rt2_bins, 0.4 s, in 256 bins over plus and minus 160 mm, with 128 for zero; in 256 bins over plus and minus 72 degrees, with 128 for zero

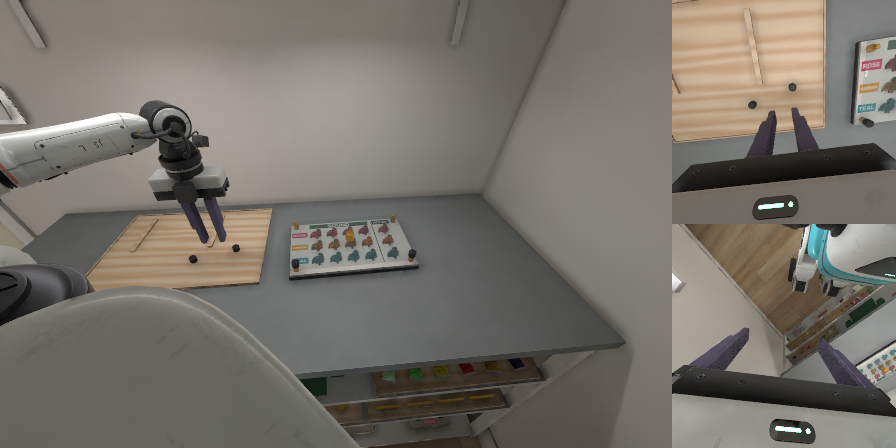R 292 -231 383, 0 0 -100, 0 100 0, 128. L 260 570 94, 0 0 -100, 77 -64 0, 29. Base. Head 43 39. Camera 133 58 488, 57 53 -63, 68 -73 0

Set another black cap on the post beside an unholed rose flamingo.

0 128 128 128 128 128 128 0 95 164 102 128 128 128 197 128 128 128 128 128
